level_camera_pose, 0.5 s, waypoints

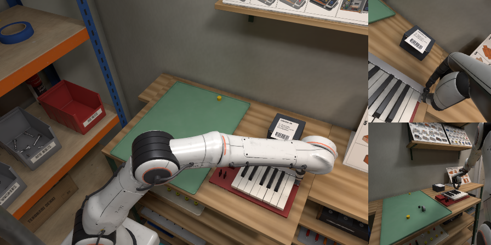R 340 856 556, 0 100 -2, 53 2 85, 6, tips 22 47 177, 22 84 178, 9 63 99, -14 58 88, -30 57 80. Base. Camera 1801, -6 71 70, 100 9 0
R585714389500600498553502585006t500500500i500500500m500500500r500500500l500500500 B500500500

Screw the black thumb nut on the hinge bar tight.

R585714389500600498553502585000t483506499i516494500m500500499
